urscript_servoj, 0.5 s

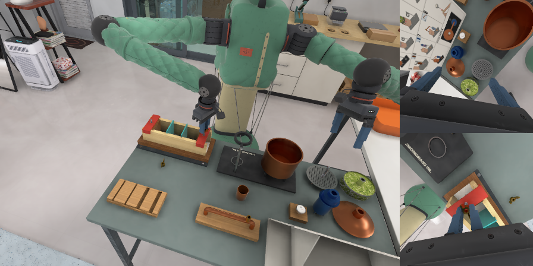R joints 105 55 -108 124 -87 81 14, 631 -226 899, 0 -2 -100, 81 -59 1, 16. L joints 77 51 -59 116 -106 101 -27, 756 248 1043, 34 -2 -94, -94 -11 -34, 110. Torso joints 566. Base. Camera 1319 -223 1525, -73 -2 -69, -8 99 6
servoj([1.8346, 0.9581, -1.8858, 2.1704, -1.5112, 1.4198, 0.2421]) # right
rq_move(218) # right
servoj([1.3510, 0.8946, -1.0324, 2.0165, -1.8496, 1.7645, -0.4663]) # left
rq_move(0) # left
set_torso([0.566])
set_base([0.000, 0.000, 0.0000])

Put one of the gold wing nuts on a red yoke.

servoj([1.8247, 0.9628, -1.8825, 2.1681, -1.5121, 1.4017, 0.2272]) # right
rq_move(255) # right
set_base([0.000, 0.000, 0.0004])
